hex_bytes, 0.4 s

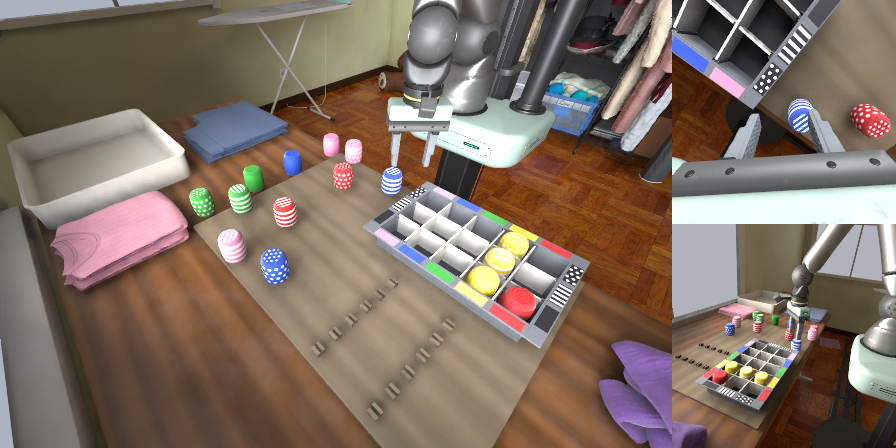R 152 335 550, 0 100 0, -100 0 3, 55. Camera 450, -1 69 73, 100 1 0

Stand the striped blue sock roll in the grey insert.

6B29218C8800800800804
